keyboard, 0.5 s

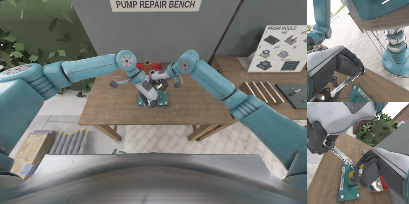R 21 439 353, -5 100 -7, -89 -1 45, 6, tips 17 32 106, 18 62 109, 6 45 64. L -23 428 250, -5 100 -3, -87 -3 50, 0, tips 16 -41 123, 22 -54 125, 8 -54 125. Base. Head 0 58. Camera 648, 0 85 53, 100 0 0

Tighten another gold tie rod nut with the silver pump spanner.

R> a5 r1 w3 e4 x6 L> a10 w5 e3 thumb 1 0 1 middle 0 2 -1
